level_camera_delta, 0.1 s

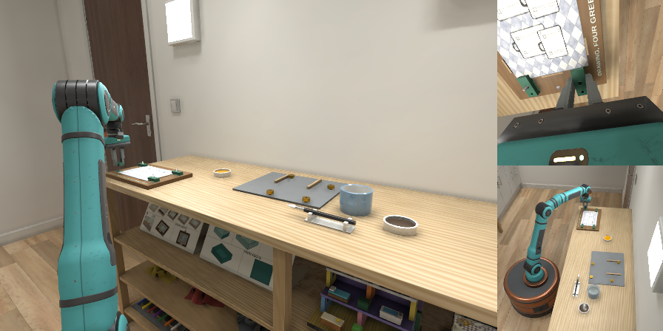R -609 278 1278, 0 100 0, -62 0 -79, 21. Base. Camera 1180, 0 23 97, 100 2 0

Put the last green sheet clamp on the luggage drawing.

R500509500500500500479 B500500500
